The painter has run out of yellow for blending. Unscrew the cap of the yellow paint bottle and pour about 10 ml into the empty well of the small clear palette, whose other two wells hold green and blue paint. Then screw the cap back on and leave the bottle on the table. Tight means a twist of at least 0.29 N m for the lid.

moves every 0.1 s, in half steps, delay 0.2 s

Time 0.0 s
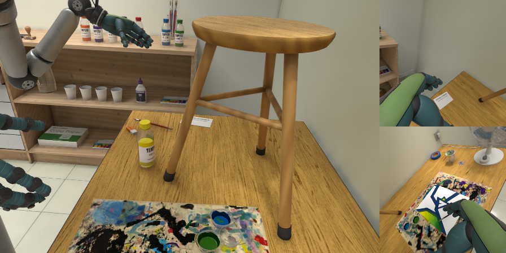C529 R447560332559561553535539415096t515488623i521606624m504606625r487607622l472604602e357559273 L457551493562561451441496419096t515512623i521394624m504394625r487393622l472396602e353584484

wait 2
Ri501500500r500489501l500498501
Ri502500500m501500500r500458494l502476507
Rm502500500r502437467l506446496
Rm502500500r503451448l507440468
Ri501500500r502479458l505464455
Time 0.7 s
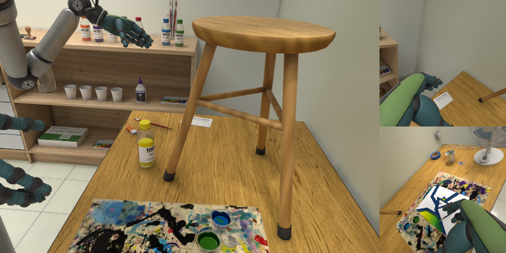C529 R447560333559561553535539415096t515488623i523605624m505606625r487575619l473587608e357559273 L457551493562561451441496419096t515512623i521394624m504394625r487393622l472396602e353584484

Rl501490466
Rl500501485
Rt500501500m500499500r500500498 Lr500501500
R500500502r500500498l500501497 L500506496
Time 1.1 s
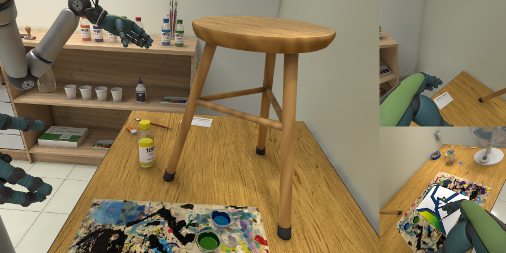C529 R447560333559561553535539415096t515488623i524605624m506606625r490539570l478538564e357559273 L457551493562561451441496419096t515512623i521394624m504394625r487393622l472396602e353584484

R502502504496498502500i500498501r500501496 L501514488498502498500
R503506510492498503500t500502501m500498500r500500498 L505528474495504493500t500497501i500502501m500501500r500501500l500501501
R504508517489496505500t500503501i500497501m500499500r500501498l501500500 L506544460489506489500t500491502i500505501m500503500r500503500l500502501
R506510523485494506500t500504501i500497500 L508558447488508485500t500499500i500501500m500501500l500502501e457520417
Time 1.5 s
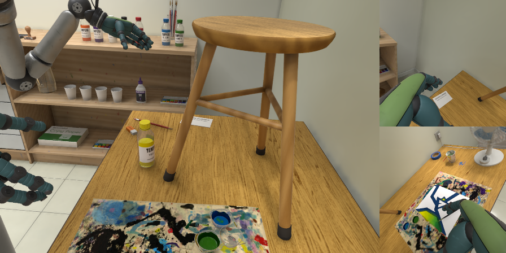C529 R447560333558563552536538415096t515489623i524605625m506605625r490540567l478539560e357559274 L457553492562560450440496420096t515512623i521394624m504394625r487394622l472396602e353584482

R505514525483494508500t500509502i500498501m500498501l501500499 L507568436488508485500t500499500i500501500m500501500r500501500l500499499e431500436
R507514527481494508500t500503500i500499500m500497500l500499500 L506572428486510482500t500499500i500502500r500502500l500501501e411480464
R507514529481492508500t500502500i500496500m500496500l500499500 L502570428484510482500t500498500r500501500l500499500e413466490
R509514529481492508500t500502500m500496500 L500572426484510482500t500499500r500503500l500502501e424460510
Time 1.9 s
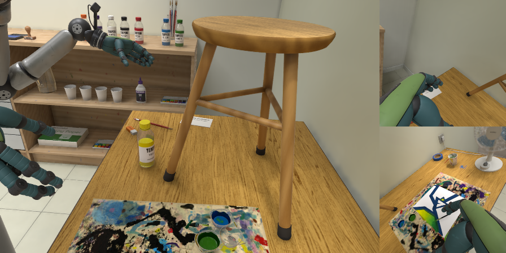C529 R448563338553571547537530412092t515496625i524601626m506603626r490540566l479539559e364559277 L459566479565549441435496424096t515508624i521398625m504396625r488397622l472397603e343587468

R507516529481492508500t500503500i500496500m500495500 L502572424484510482500t500494501i500503501m500502500r500504500l500504502e442460530
R507514529481492508500t500504500i500496500m500496500l500501500 L502570426486510482500t500498500i500502500m500503500r500502500l500501501e464462548
R507514527481494508500i500496500m500496500 L504572426486510484500i500502500m500505500r500502500l500501500e488470555
R507514529481494508500t500503500i500496500m500495500 L506574426484510484500t500500499i500502500m500505500r500502500l500501500
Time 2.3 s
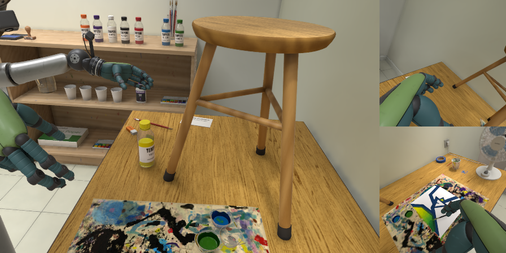C529 R449566344546580539541519411083t515499625i524596626m506598626r490540566l479538559e372558281 L460581462565532432429496430089t515503625i521402626m504397625r488401622l472402606e327580469

R507514529481492508500t500503500i500496500 L506574426484510482500t500499500i500501500m500501500r500503500l500502501
R507516529481492510500t500503500i500496500m500495500 L506570432486510484500t500490501i500505500m500502500r500503500l500501501
R507516529481494510500t500503500i500496500m500495500 L505562440487508487500t500498500i500502500m500503500
R507516529481494508500t500503500i500496500m500495500 L505546454491506489500t500496500m500502500l500501501
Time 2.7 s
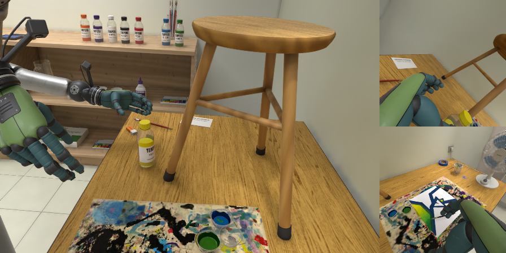C529 R450570349539587529545509411074t515502625i523590626m506592626r490540566l478539559e380557287 L461597446563516424423498436085t515502624i521404626m504401625r488403622l472403606e329576481

R507514527481492508500t500504500i500496500m500495500 L501528470495504493500t500503500m500503500
R507514527481492508500i500496500m500495500 L502514484
R507516531483492508500t500504500i500496500m500495500e538474524 L501506494498502500500
R507514529483494508500i500496500m500495500e542456517
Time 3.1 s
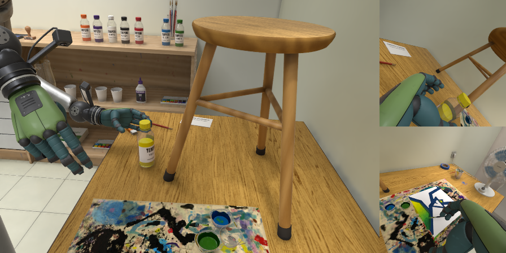C529 R452573355532593517550499413065t515506625i523585626m506586626r490540566l478539559e388555294 L461605437561507421421500439079t515499625i521406626m504405625r488405622l472404607e339576488

R507512525485494506500t500503500i500495500m500495500e543450515
R504510519489494505500t500503500e531462511
R503506512492496503500t500504500e519476508
Re509490507
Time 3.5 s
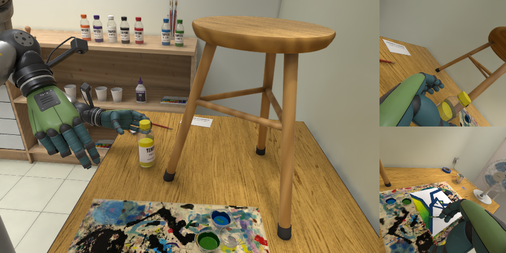C529 R453576360527596507554491416055t515510625i523580626m506580626r490540566l478539559e396548298 L461606437560507421420500440080t515501625i521406626m504406625r488405622l472404607e340576489

Ri500498500m500498500
Rt500507499i500496499m500496499r500500499l500500499
Rt500502500i501500500m501500500r500500501l501500500
R500502500i500502500r500500501 Lt500501500r500501500l500498499
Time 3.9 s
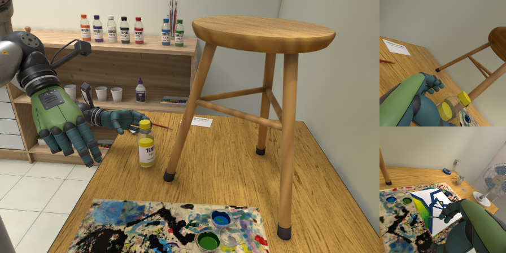C529 R453577361526597505555489417049t515513625i523578626m506578626r490540566l478539559e399545300 L461605437560507421420500440080t515501625i521406626m504406625r488405622l472404607e340576489

Rm500502500l500500501 L504506498t500499500m500501500l500501500
R500500500 L511514493t500493500i500504500m500502500r500503500l500503501
L522522486t500497500i500503500m500503500l500501501
L530530479t500491500i500505500m500504500r500504500l500503502
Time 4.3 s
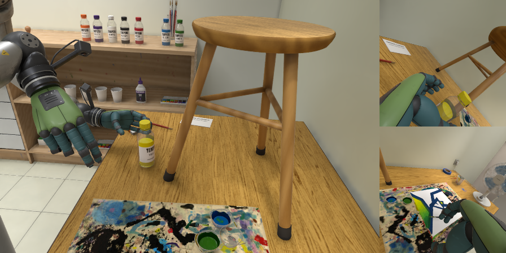C529 R453577361526597505555489417048t515515625i523578625m506578625r490540567l479539560e399545300 L462606437560507421420500440079t515500625i521406626m504406625r488406621l472404606e340577489

L534526470t500500499i500502500
L530518463t500495500i500503500m500502500r500504500l501505502
L528512463t500486499i500509500m500505500
L528512465t500498500i500501500m500501500r500504500l500502500
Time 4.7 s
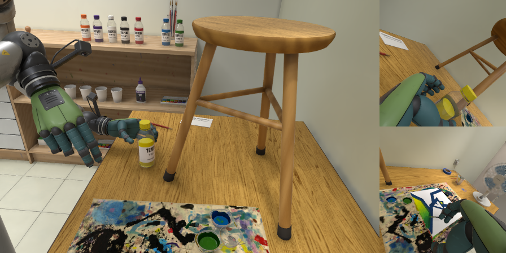C529 R453577361526597505555489417048t515515625i523579625m506578625r490540567l478539560e399545300 L468612432560507421420500440069t515494624i521411626m504410625r488410621l472409609e346581485

L526510467t500491499i500505500m500505500l500502500
L523506470t500505500i500500499r500503500
L519504476t500504500i500501500m500503500l500502500
L512502481
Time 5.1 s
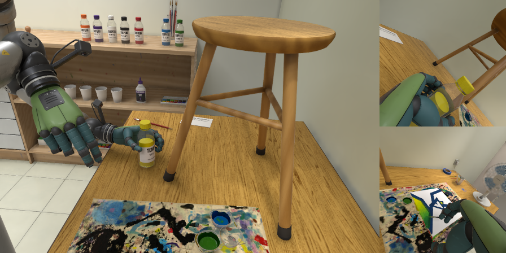C529 R453577361526597505555489417048t515515625i523579625m506578625r490540567l478539560e399545300 L474614424560507421420500439055t515485624i521416626m504414625r488414621l473412609e351586478

L507502489t500502500l500501500
hold
L500500500
Lt500497500i500503500m500503500r500503500l500503500
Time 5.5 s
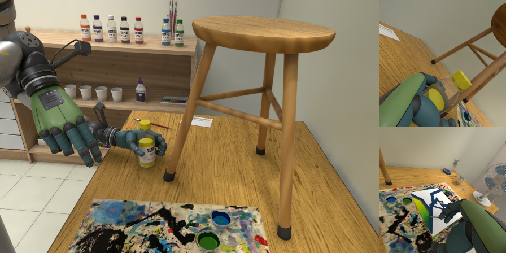C529 R453577361526597505555489417048t515515625i523579625m506578625r490540567l478539560e399545300 L476615421560507421421500439059t515490624i521416626m504416625r488415621l473414609e354589473

Lt500495500i500504500m500505500r500505500l500505500
Lt500495500i500505500m500505500r500505500l500505500
Lt500496500i500505500m500505500r500505500l500505500
Lt500496500i500505500m500505500r500505500l500505500
Lt500496500i500506500m500505500r500505500l500505500
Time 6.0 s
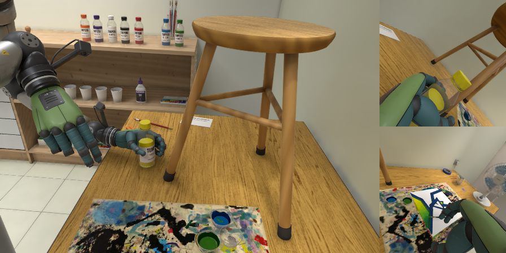C529 R453577361526597505555489417048t515515625i523579625m506578625r490540567l478539560e399545300 L476615421560507421421500439050t515486624i521421626m504421625r488420621l473419609e354589473

Lt500496500i500506500m500505500r500505500l500505500
Lt500496500i500506500m500505500r500505500l500505500
Lt500496500i500506500m500505500r500505500l500505500
Lt500496500i500506500m500505500r500505500l500505500
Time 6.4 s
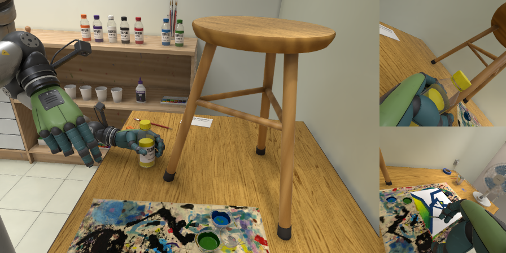C529 R453577361526597505555489417048t515515625i523579625m506578625r490540567l478539560e399545300 L476615421561507421421499439038t515481624i521428626m504428625r488427622l473426609e354589473

Lt500496500i500506500m500505500r500505500l500499500
Lt500501500i500506500m500505500r500505500
Li500506500m500505500r500505500
Li500501500m500505500r500505500
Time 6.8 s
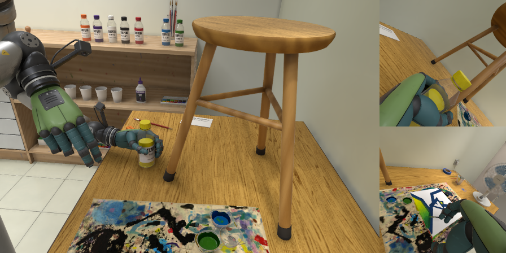C529 R453577361526597505555489417048t515515625i523579625m506578625r490540567l478539560e399545300 L476615421560507421420500439027t516477624i521436626m504434625r488433622l473429609e354589473

Lm500505500r500505500
Lt500499500m500505500r500505500
Lm500505500r500505500
Lm500505500r500505500
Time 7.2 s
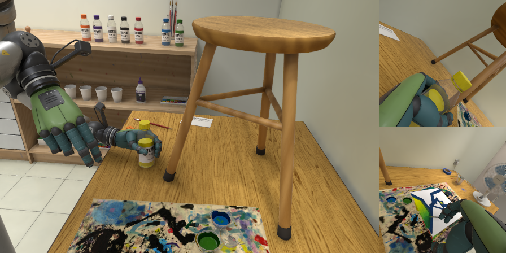C529 R453577361526597505555489417048t515515625i523579625m506578625r490540567l478539560e399545300 L476615421560507421420499439026t515480624i521438626m504440625r488440622l473428609e354589473

Lm500505500r500505500
Lm500505500r500505500
Lt501484497i500508497m500502498r500502499l500501500
Lt502472492i500515495m500504496r500504498
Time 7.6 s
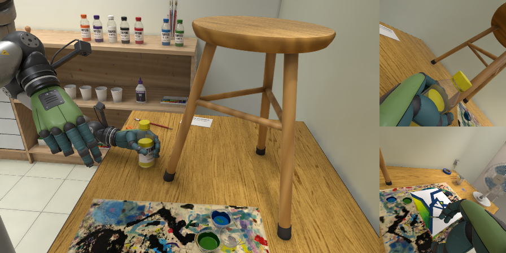C529 R453577361526597505555489417048t515515625i523579625m506578625r490540567l478539560e399545300 L476615421561507421421500439023t515480625i521437626m504447626r488445622l473428609e354589473

Lt503466488i499517493m500505496r500505498l500502500
Lt502474490r501506497
Lt501478492r501507497l500502500
Lt501479493i500512496
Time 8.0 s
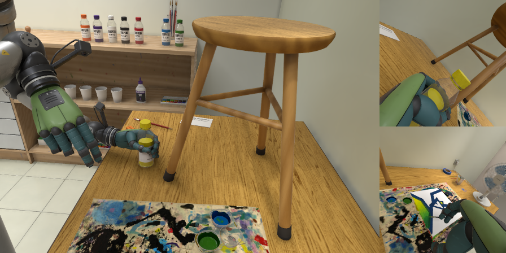C529 R453577361526597505555489417048t515515625i523579625m506578625r490540567l478539560e399545300 L476615421561507421421500439004t517467621i520444623m504452622r487447621l472429609e354589473

Lr501504498l500502500
L500500500
L500496500
L500490496500502498500t501477492r500503499l500502500
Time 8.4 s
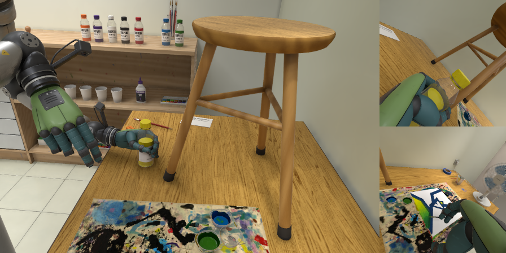C529 R453577361526597505555489417048t515515625i523579625m506578625r490540567l478539560e399545300 L476615421561507421421500439005t516468622i521444623m504453621r488448620l472431609e354589473

L498484484502504496500
L494480465502506496500
L488482442503512494500
L485484422503516492500l501502500
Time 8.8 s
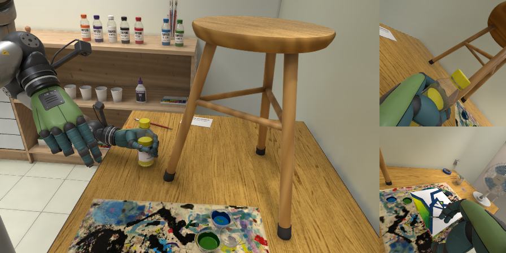C529 R453577361526597505555489417048t515515625i523579625m506578625r490540567l478539560e399545300 L476613419559507420419501441005t516468622i521444623m504453621r488448620l472432609e354589473

L484488412505518491500
L483490403505520491500
L482492405505520491500
L481492403505520489500
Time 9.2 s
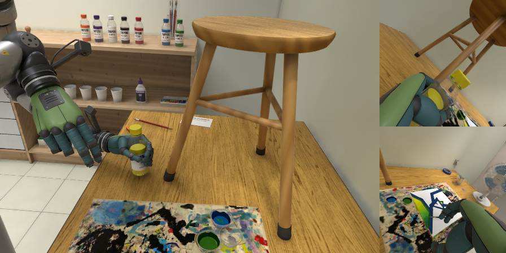C529 R453577361526597505555489417048t515515625i523579625m506578625r490540567l478539560e399545300 L472610401550506413413508451005t516468622i521444623m504453621r488448620l472432609e357590471

L481492401505520489500
L483490403505520491500
L483490403505520491500
L481490403505520491500
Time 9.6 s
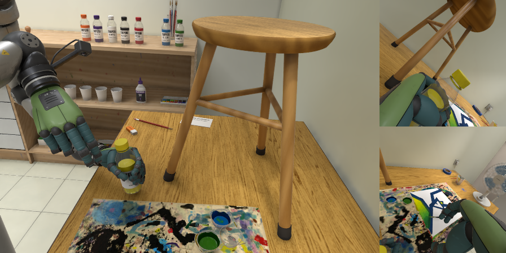C529 R453577361526597505555489417048t515515625i523579625m506578625r490540567l478539560e399545300 L468609380537505407408516464005t516468622i521444623m504453621r488448620l472432609e364592467

L483494416505518491500i499511497
L486494426503516492500
L491494451503512494500
L493496471
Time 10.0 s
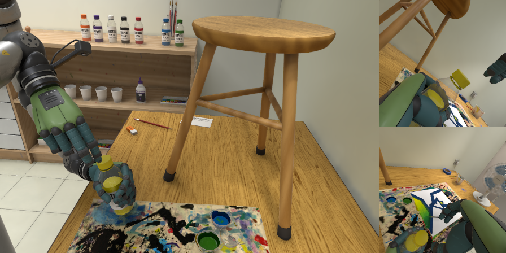C529 R453577361526597505555489417048t515515625i523579625m506578625r490540567l478539560e399545300 L464607360524506403405524478005t516468622i520444623m504453621r488448620l472432609e373593461

L497500488
L498500496502502500500i500513495l501502499
hold
hold
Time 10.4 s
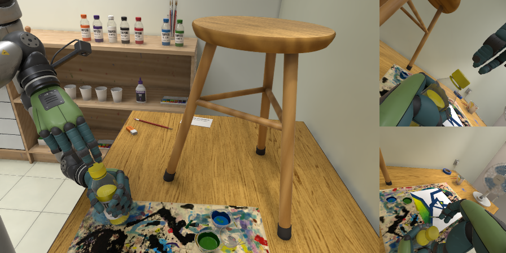C529 R453577361526597505555489417048t515515625i523579625m506578625r490540567l478539560e399545300 L462607354520506402405526482005t516468622i520443624m504453621r488448620l472433609e377594457

R502510500t500502500 L500498500500500498500
R504522500t500503500i500497500m500497500 L502498500498500496500t501477492i500511497
R506534501t500505499i500498500m500498500r500500499l501500499 L504498498497502494500
R508538503t500512498i500494499m500495499r500500497l501500498
